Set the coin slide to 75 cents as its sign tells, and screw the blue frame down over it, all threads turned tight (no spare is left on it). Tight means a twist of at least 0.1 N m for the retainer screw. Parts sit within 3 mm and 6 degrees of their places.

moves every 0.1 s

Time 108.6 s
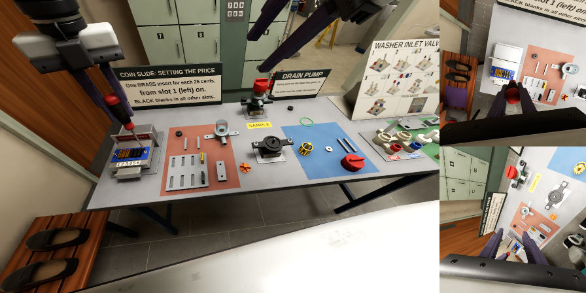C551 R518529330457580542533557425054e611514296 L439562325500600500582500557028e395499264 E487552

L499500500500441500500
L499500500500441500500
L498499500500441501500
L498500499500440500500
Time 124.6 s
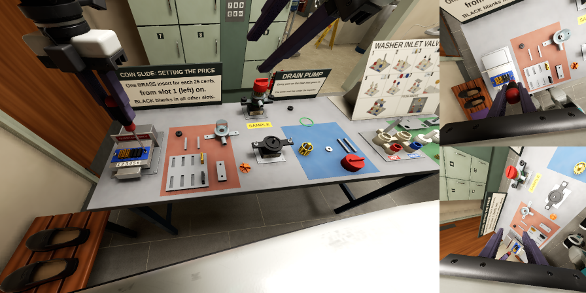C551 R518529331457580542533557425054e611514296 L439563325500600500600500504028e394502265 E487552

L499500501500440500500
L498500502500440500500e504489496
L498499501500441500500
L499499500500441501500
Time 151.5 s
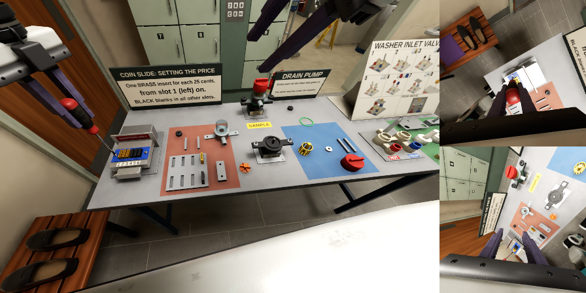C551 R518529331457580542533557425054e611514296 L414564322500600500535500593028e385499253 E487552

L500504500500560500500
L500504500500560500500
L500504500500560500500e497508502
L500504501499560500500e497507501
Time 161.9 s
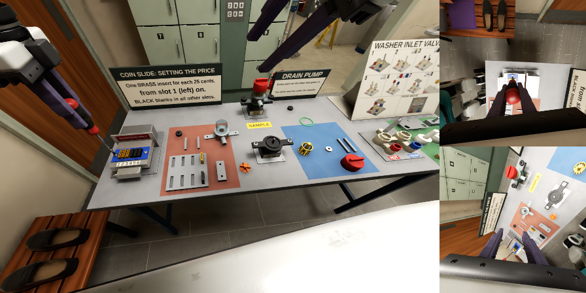C551 R518529331457580542533557425054e611514296 L414564322499600500481500598028e387496252 E487552

L499505501500560499500e494509501
L500505501500561500500
L500505501500561500500
L500505501500560500500
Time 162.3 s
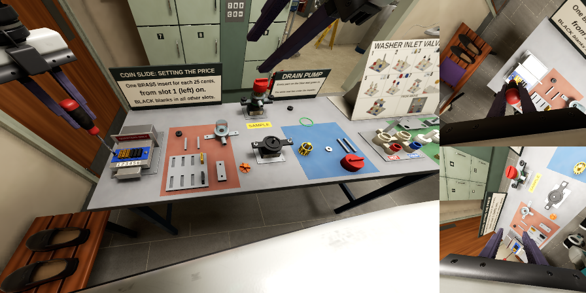C551 R518529331457580542533557425054e611514296 L414564322499600500564501577028e385499253 E487552

L499505500500560499500
L500505500500560499500e495509501
L500505500500561499500e496508501
L500505500500561500500e496509501
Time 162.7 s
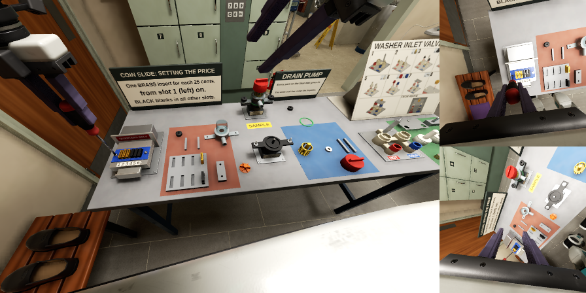C551 R518529331457580542533557425054e611514296 L415564322499600500600501498028e384503254 E487552

L500505500500560500500e496510501
L499505500500560499500e496509501
L499505501499561499500e496509501
L500505501500561499500e496509501
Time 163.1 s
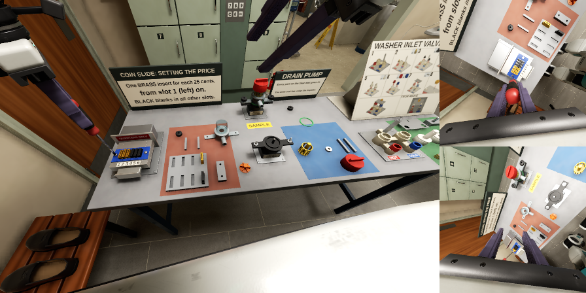C551 R518529330457580542533557425054e611514296 L415564322500600500562500421028e382506255 E487552

L500505500500560500500
L500505500500560500500
L499505500500561499500
L499505500500561499500e497507500
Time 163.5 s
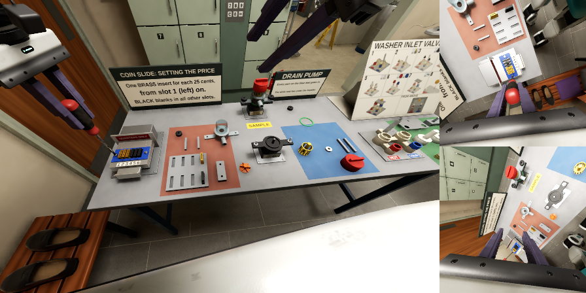C551 R518529331457580542533557425054e611514296 L415564321499600500477500403028e381509256 E487552

L499505500500560499500e497507500
L500505501499560500500e498507501
L499504501499557500500e498507501
L499501500500536499500e499503501
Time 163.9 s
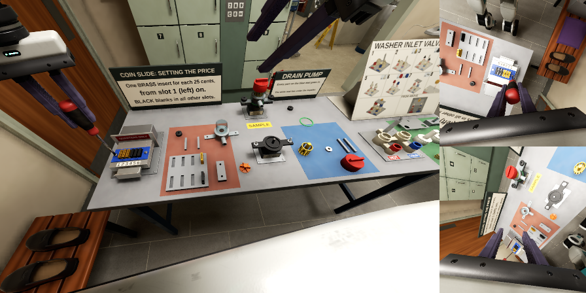C551 R518529331457580542533557425054e611514296 L414564322499600500413499451028e381511256 E487552

L499497500500509499500
L500496500500478500500
L501497500500454500500
L501499500500443500500
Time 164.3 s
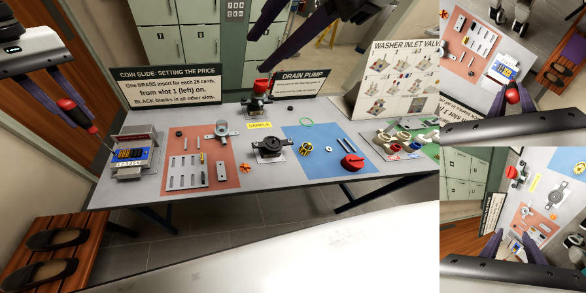C551 R518529330457580542533557425054e611514296 L415563321500600500441500420028e381510256 E487552

L500500500500441500500e502492498
L500500501501440500500
L501500501501440500500
L501500500500441500500
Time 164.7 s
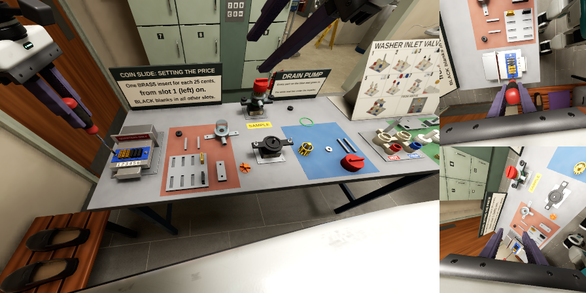C551 R518529331457580542533557425054e611514296 L415563322500600500526500403028e382508255 E487552

L500500500500441500500e502492497
L500500501501441500500
L500499500501441500500
L500499500500440500500
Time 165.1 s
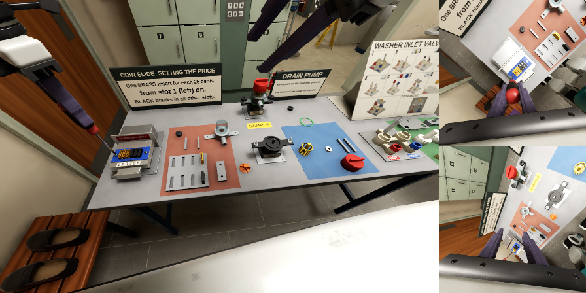C551 R518529330457580542533557425054e611514296 L415563322500600500591500459028e383505254 E487552

L500500501500440500500e504491499
L500500501500441500500
L499499500500441500500
L499500500500440500500
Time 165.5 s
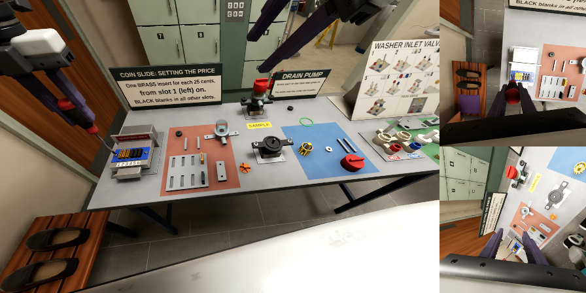C551 R518529330457580542533557425054e611514296 L414563322500600500589500545028e384502254 E487552

L500500500500440500500e504490497
L500500500500441500500
L500499499500441501500
L499500499500440501500e505490497
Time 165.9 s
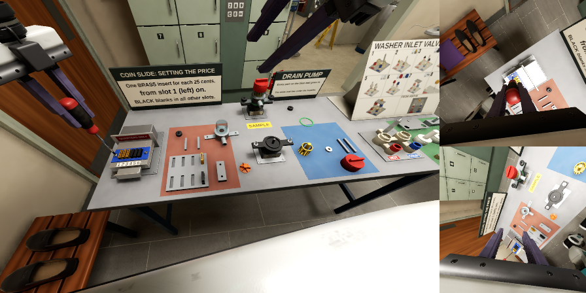C551 R518529330457580542533557425054e611514296 L414563322499600500521500598028e386498253 E487552

L499500500500440500500
L500500500500441500500
L500500499500445500500
L500500499500465500500e504492497
